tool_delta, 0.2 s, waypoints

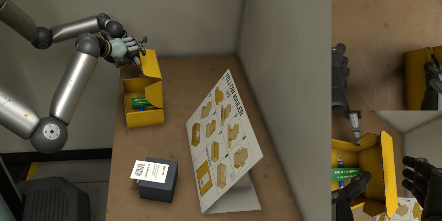R -134 669 1089, 57 56 60, 65 -76 9, 53, tips 0 -36 145, 23 34 146, 0 35 146, -23 34 146. L -109 877 1298, 58 79 -22, 7 -32 -95, 126, tips 0 76 145, 23 -74 147, 0 -74 147, -23 -74 147. Base. Camera 942, -1 66 75, 100 2 0

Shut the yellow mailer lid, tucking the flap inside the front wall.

R496524504514496507503t500499500i500501500m500501500r500501500 L491495510506498504492t500476506i500501500m500500500r500500500 B500500500
